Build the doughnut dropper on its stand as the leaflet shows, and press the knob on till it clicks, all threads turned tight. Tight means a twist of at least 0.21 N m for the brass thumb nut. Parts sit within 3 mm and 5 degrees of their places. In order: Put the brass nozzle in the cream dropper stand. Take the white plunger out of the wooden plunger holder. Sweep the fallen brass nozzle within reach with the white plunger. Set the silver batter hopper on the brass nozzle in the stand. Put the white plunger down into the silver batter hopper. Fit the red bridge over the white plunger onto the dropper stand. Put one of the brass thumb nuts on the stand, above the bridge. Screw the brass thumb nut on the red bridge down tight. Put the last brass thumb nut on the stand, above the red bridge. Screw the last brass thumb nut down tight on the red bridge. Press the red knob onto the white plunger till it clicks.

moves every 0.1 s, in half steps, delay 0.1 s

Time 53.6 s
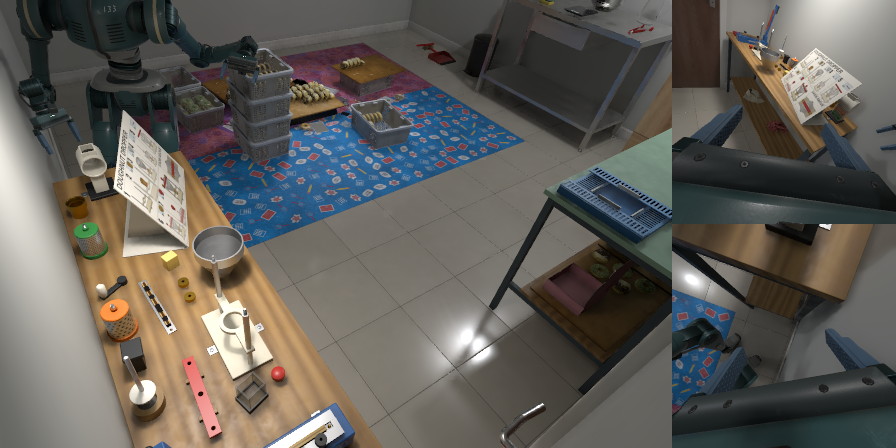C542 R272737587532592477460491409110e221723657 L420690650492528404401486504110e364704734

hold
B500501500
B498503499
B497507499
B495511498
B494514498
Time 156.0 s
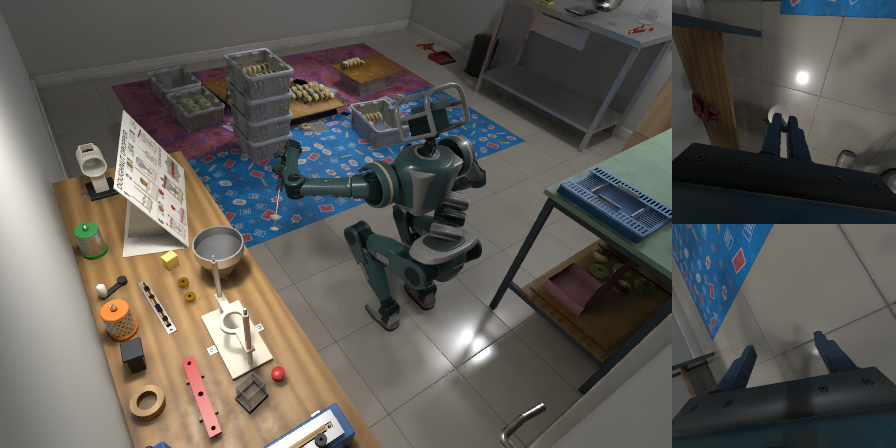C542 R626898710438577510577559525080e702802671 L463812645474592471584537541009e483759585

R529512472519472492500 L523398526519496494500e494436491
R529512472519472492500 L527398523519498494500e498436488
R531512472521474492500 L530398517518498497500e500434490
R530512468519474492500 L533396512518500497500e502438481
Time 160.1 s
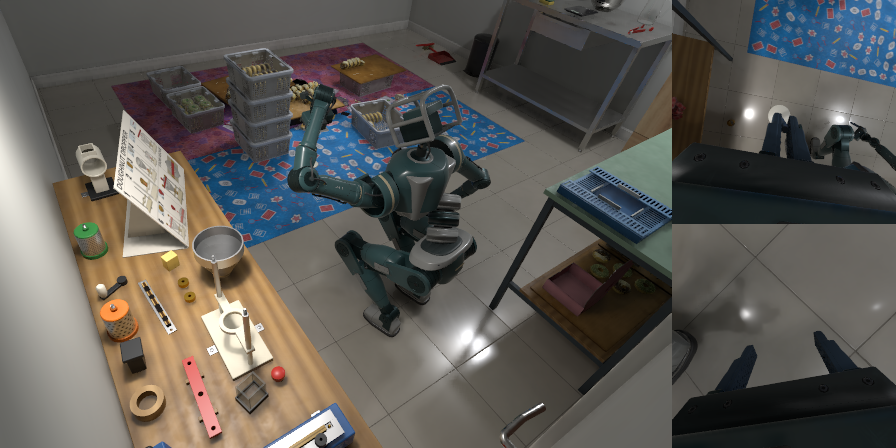C542 R633906679450587497494500600080e695794663 L495719600481594529583500556009e494715526

B496526568
B496528572
B496530577
B495531580
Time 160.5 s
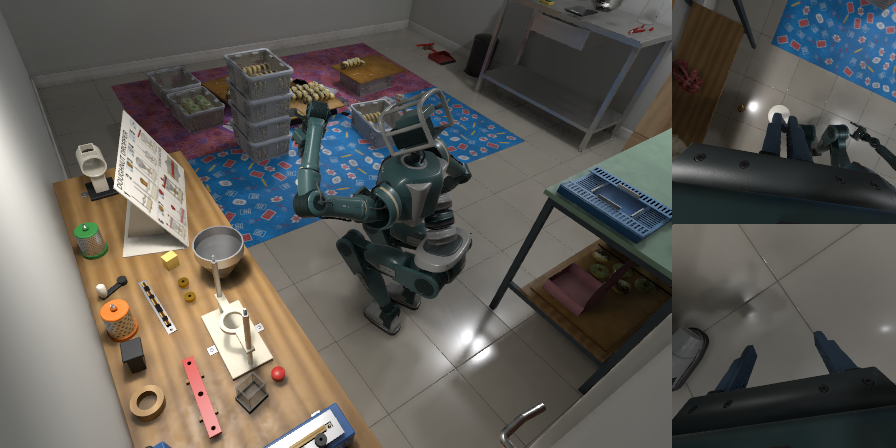C542 R607906673452587486473500596080e671794670 L489719566475594524569500572009e503715494

B495532583
B495532584
B495532585
B495532585
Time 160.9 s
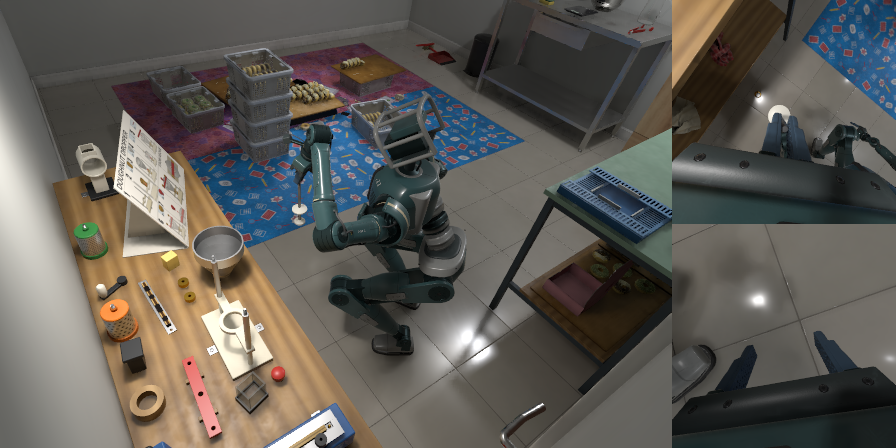C542 R579906659457587475450500587080e641794672 L490719527470594517550500587009e522715460

B495533586
B495532584
B495532583
B495531579
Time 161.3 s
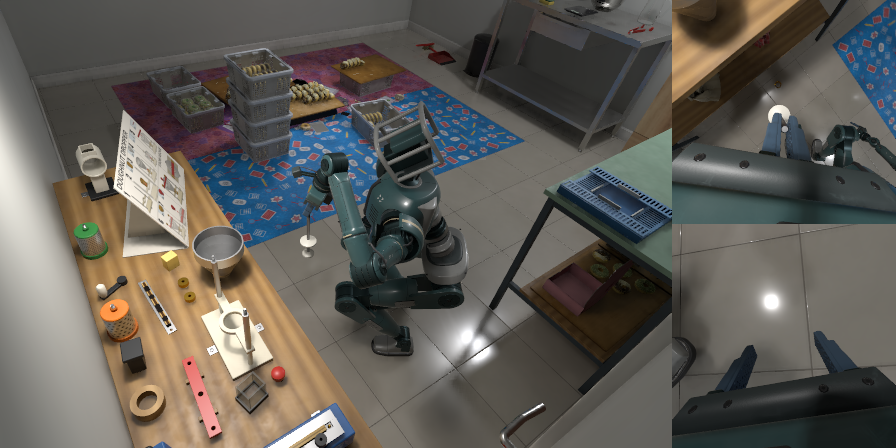C542 R554906638464587465430500571080e611794667 L502719488467594509526500597009e549715431

B495530576
B496528575
B496526569
B497524564
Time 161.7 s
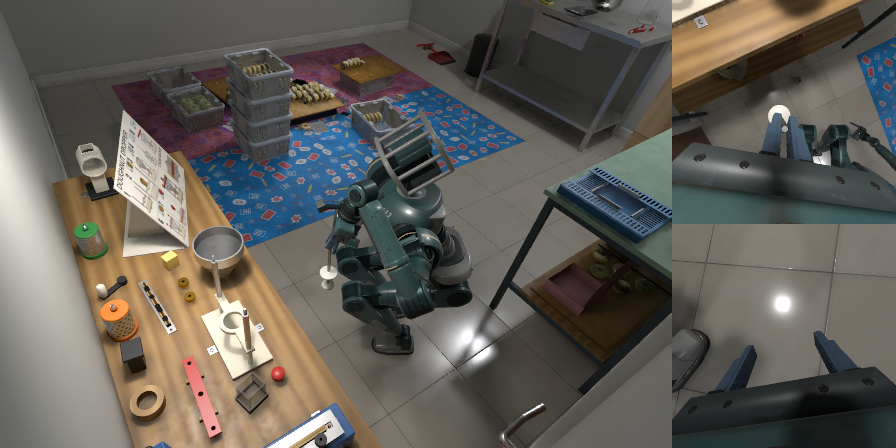C542 R538906616473587458416500554080e588794656 L519719458466594502505500600009e578715413

B497523558
B498520552
B498518546
B498515540
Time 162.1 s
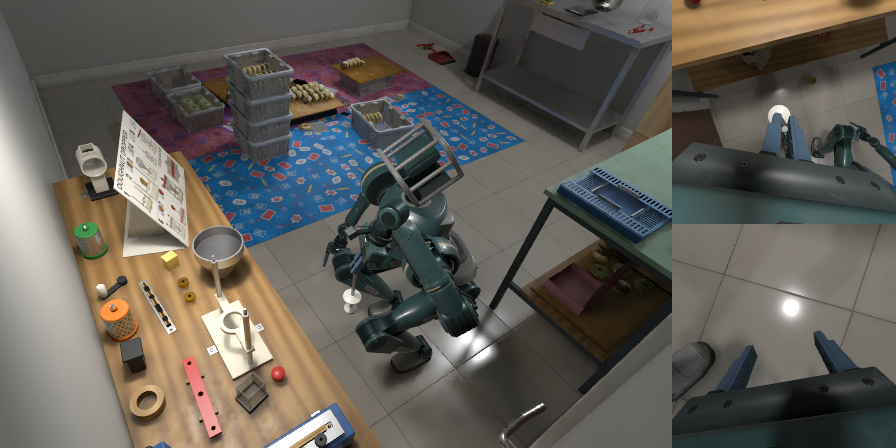C542 R530906597480587454408500540080e572794645 L536719438466594496489500599009e601715403

B498512532
B499509525
B500506516
B500504508
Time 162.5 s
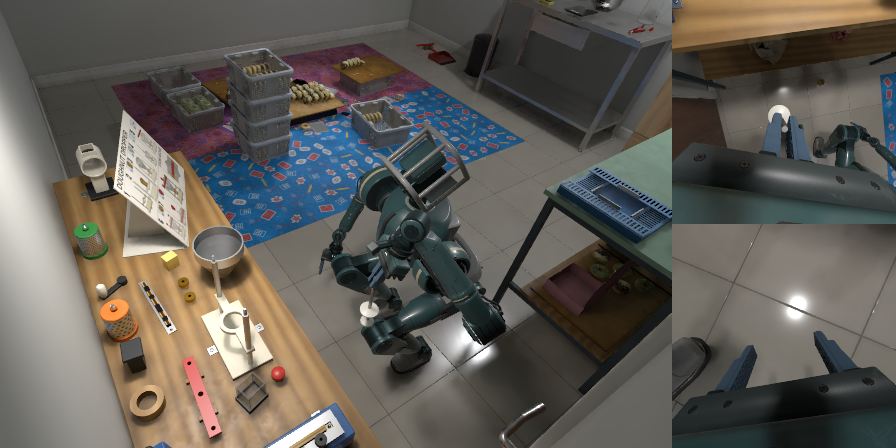C542 R526906588484587453406500533080e565794639 L545719430466594494481500598009e613715400

B502501506
B507498512
B514495525
B522494538
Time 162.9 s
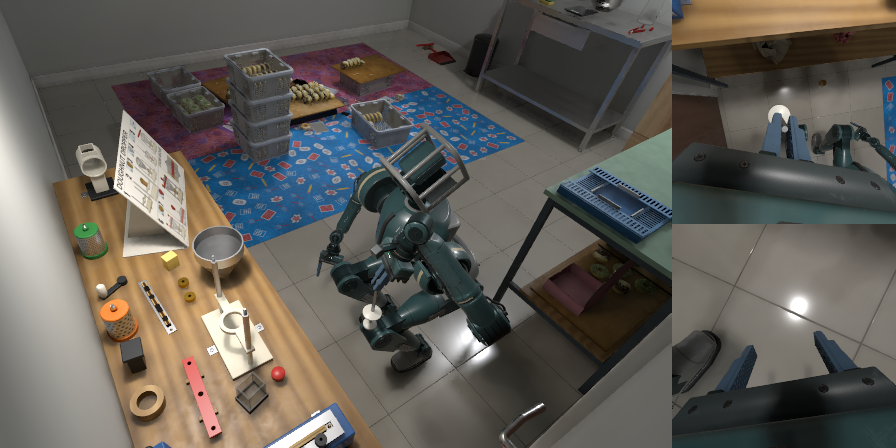C542 R521906585485586452404500529080e558794637 L546719427467594492477500597009e615715400

B529492550
B535491560
B540490569
B543490575
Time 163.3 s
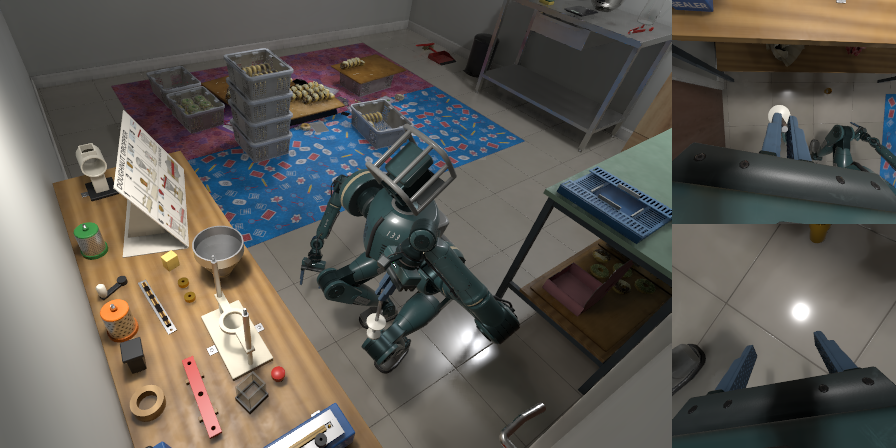C542 R498906568494586450401500513080e526794625 L550719417468594487461500592009e622715402

B544489577
B544489577
B544489576
B541490571
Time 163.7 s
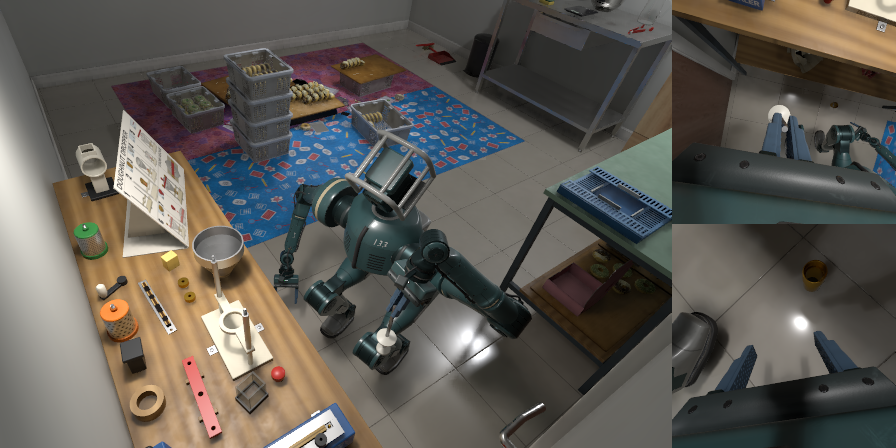C542 R473906540505587450401500490080e486794602 L557719405472594480441500581009e631715407

B538491565
B533492556
B526493546
B519495534
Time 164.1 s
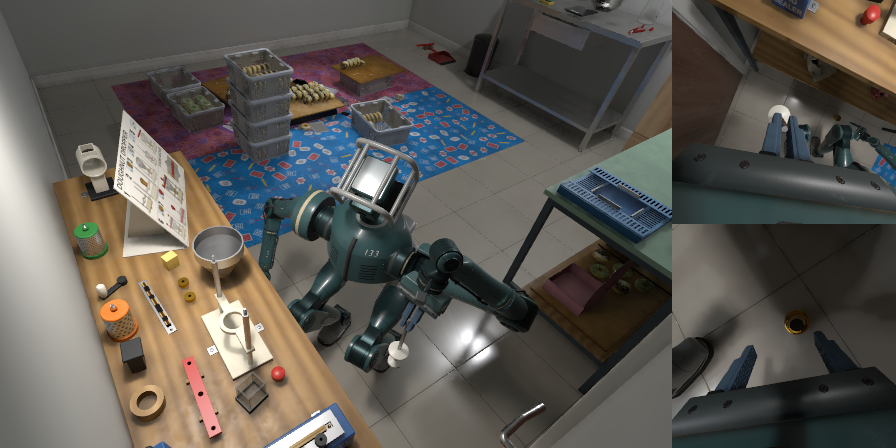C542 R458906515514587452404500473080e460794579 L564719396476594476428500570009e636715411

B512497522
hold
hold
hold
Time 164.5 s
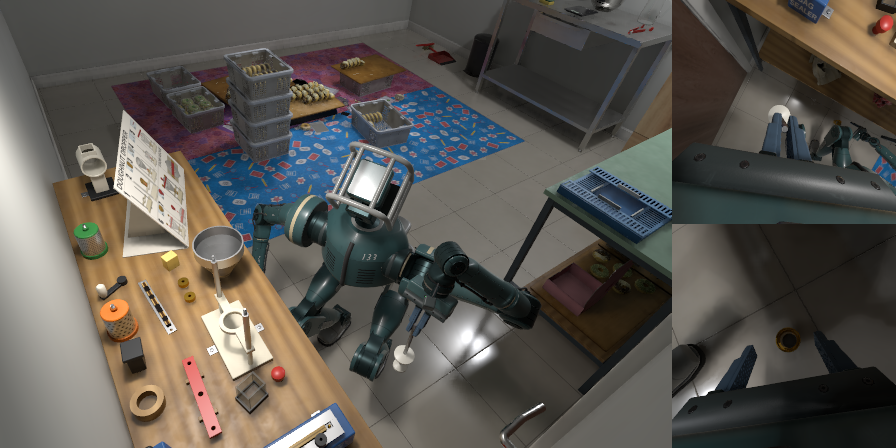C542 R455906510516587452405500469080e455794573 L566719395477594475425500567009e638715412

hold
hold
R501522496
R503546493
R506570487
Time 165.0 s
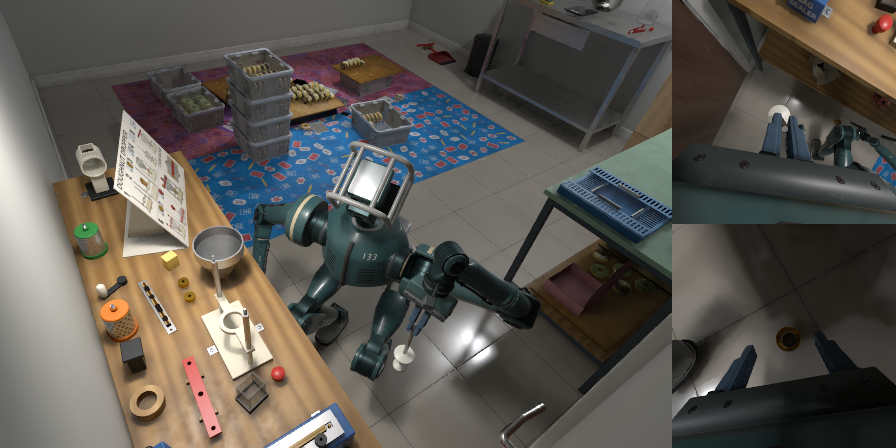C542 R456909509516586452405500469080e459799572 L566719395477594475426500567009e638715412

R506580487
R506580487
R504570491
R503560495
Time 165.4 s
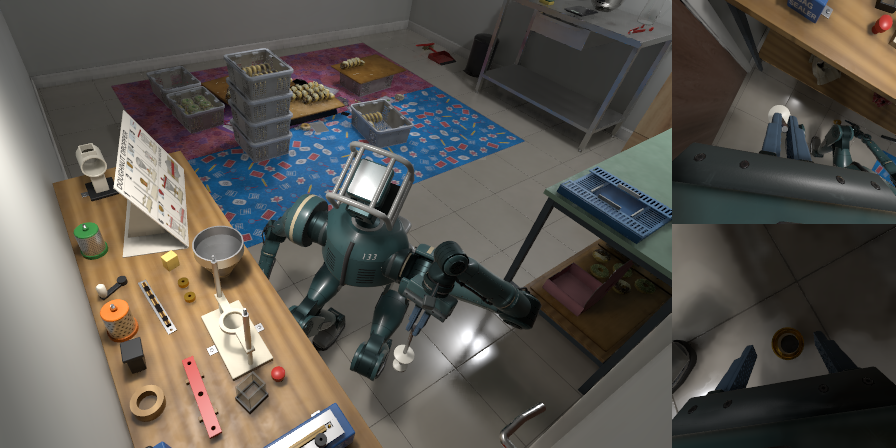C542 R457925506516586452405500469080e470813560 L566719395477594475426500567009e638715412

R502554500
R500546502
R500536500
R500522502
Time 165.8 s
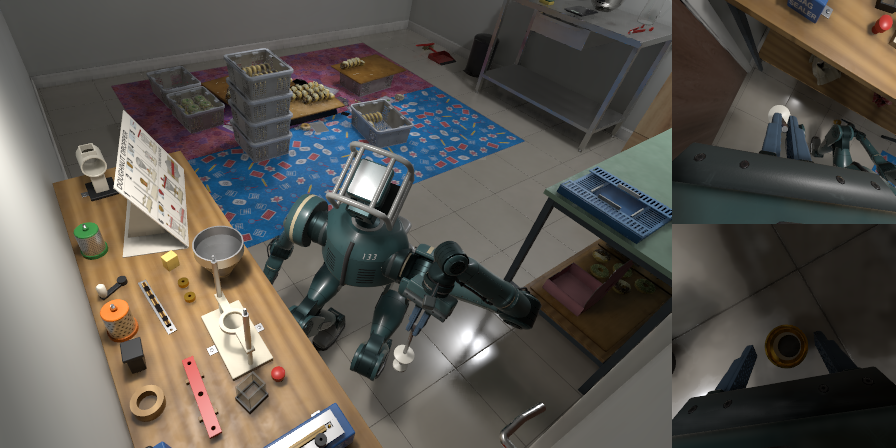C542 R457936506516586452405500469080e474820547 L566719395477594475426500567009e638715412

R500510500
hold
hold
hold
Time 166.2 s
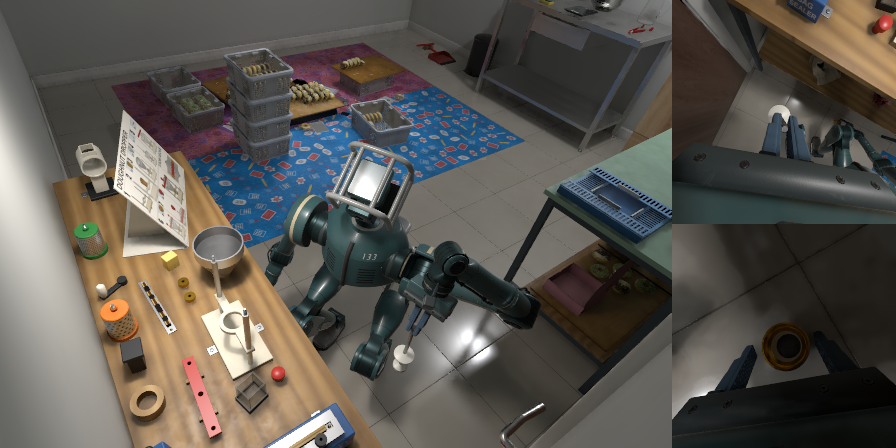C542 R457938506516586452405500469080e474821545 L566719395477594475426500567009e638715412

R496496501502500502500
R496492499502500502460
R498492498500500500460
R500496500500500500460
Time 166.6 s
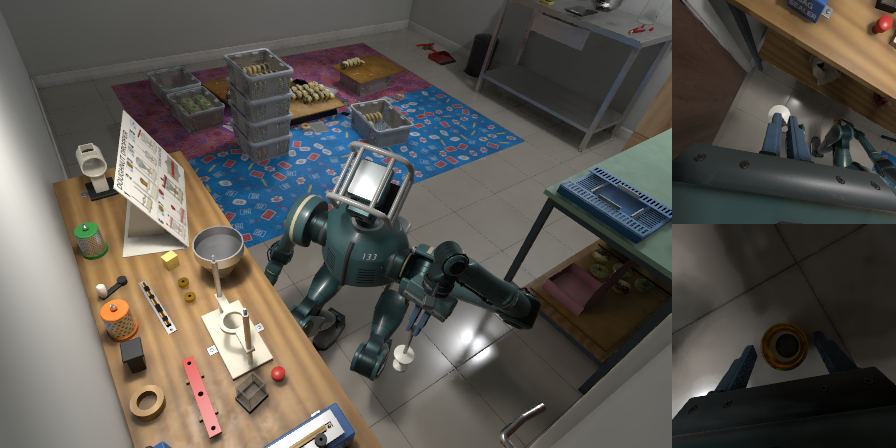C542 R457937505515587453405500469071e473820548 L566719395477594475426500567009e638715412

R500500502500500500460
R500500502500500500460
R500500502500500500490
R500500500500500500490
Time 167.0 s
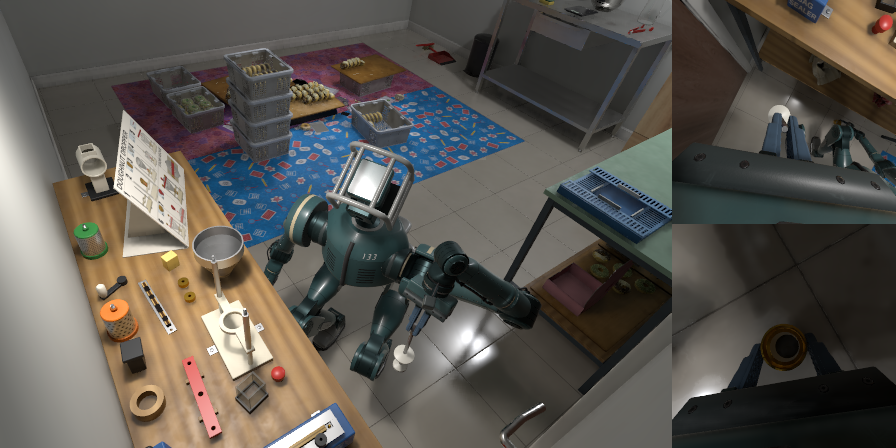C542 R457937506515587453405500469058e473820548 L566719395477594475426500567009e638715412

R500500500500500500490
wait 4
L500498500
R500494500e502494500 L500492500e500492500
R500486500e502486500 L500484500e500484500
R500476498e500478500 L500478500e500478500
R500470498e500470500 L500472500e500472500
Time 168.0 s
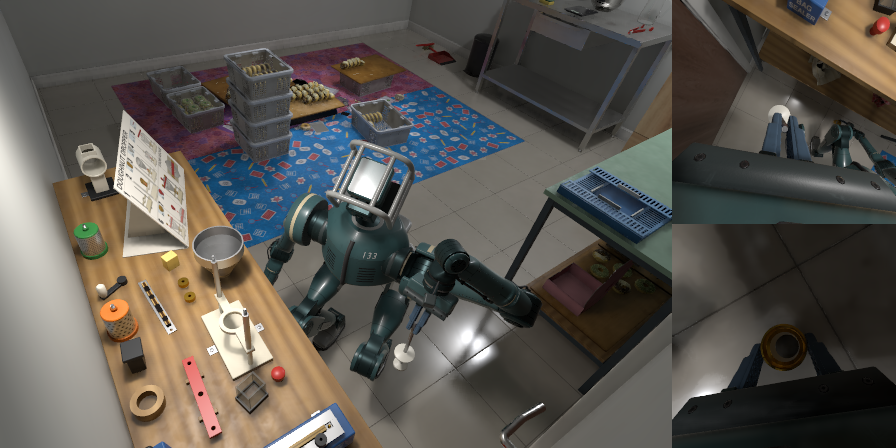C542 R457934506515587453405500469058e474817548 L566716395477594475426500567009e638712412

R500462500e500462502 L500464500e500464500
R498454500e499456506 L500456502e500458500
R498448500e498452513 L500450502e498454500
R500444500e496448519 L500446500e496452501
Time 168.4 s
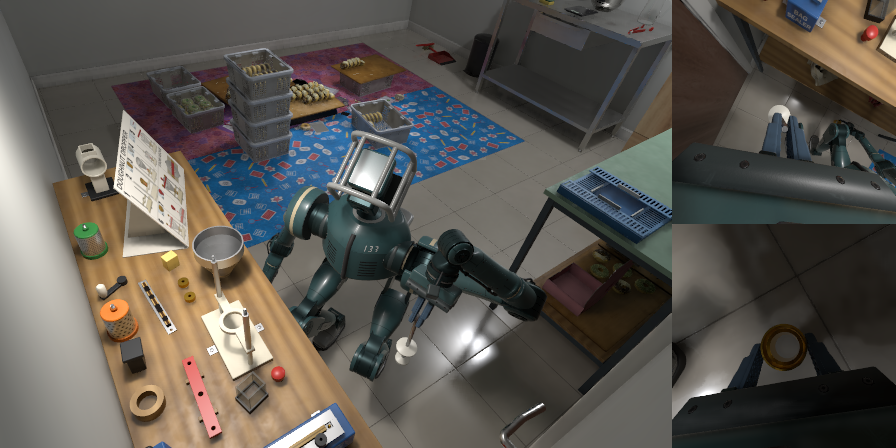C542 R456925506515587453405500469058e473808549 L566707395477594475426500567009e637703412

R502448502e497450515 L500448500e498452500
R500456500e500456502 L502456500e500458500
R498458498e502460498 L502460500e500460500
R500458498e500458500 L500458500e500458500
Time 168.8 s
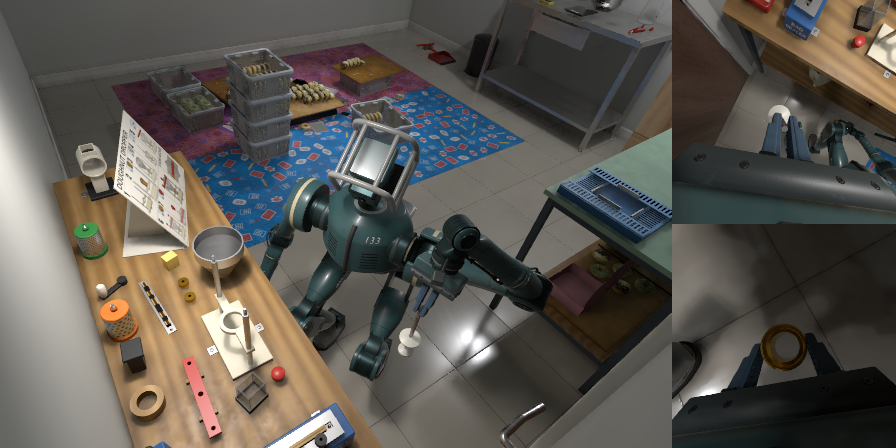C542 R457915506515587453405500469058e473799551 L566697395477594475426500567009e637694412

R500456500e499458504 L500458500e500458500
R500458500e500458500 L500458500e500458500
R498456500e500458500 L500458500e500458500
R500458500e500458498 L500458500e500458500
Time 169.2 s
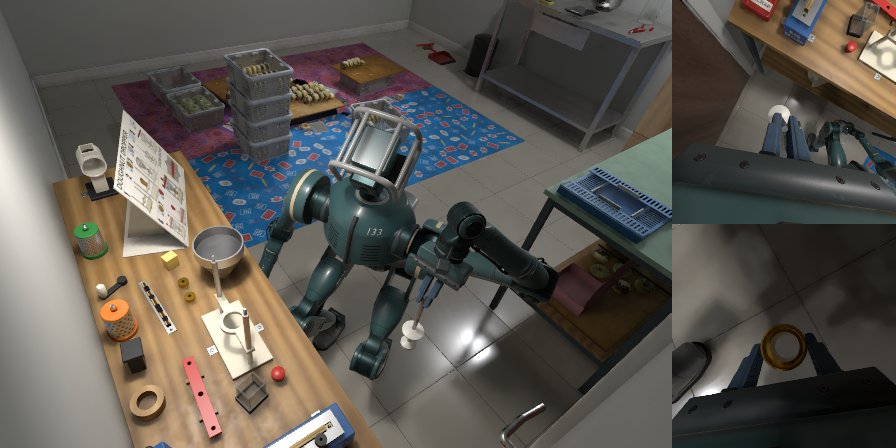C542 R457906506515587453405500469058e473790551 L566688395477594475426500567009e637685412

R500456500e498456502 L500456500e500456500
R500456500e500458502 L500458500e500458500
R500458500e500458500 L500458502e500458500
R500460500e502460498 L500460502e500460500
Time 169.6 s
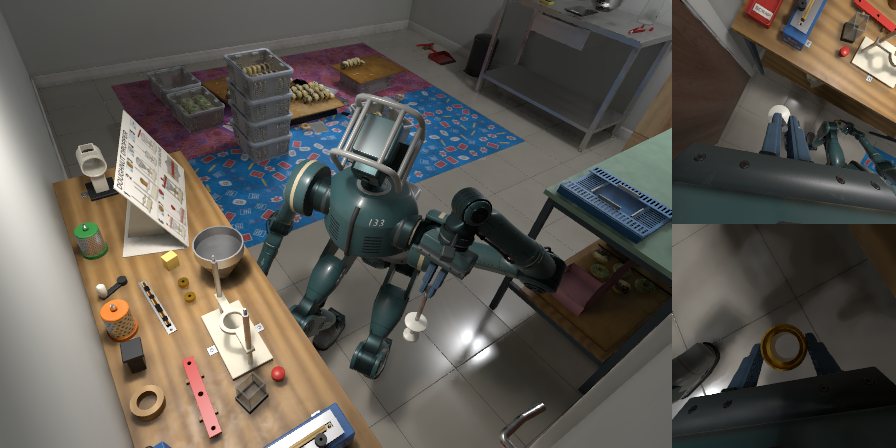C542 R457897506515587453405500469058e473781551 L566679395477594475426500567009e637676412

R500456500e499456504 L500456500e500458500
R500454502e499456504 L500456500e500456500
R500458502e500458500 L500458500e500458500
R500460500e502460498 L502460500e502460500
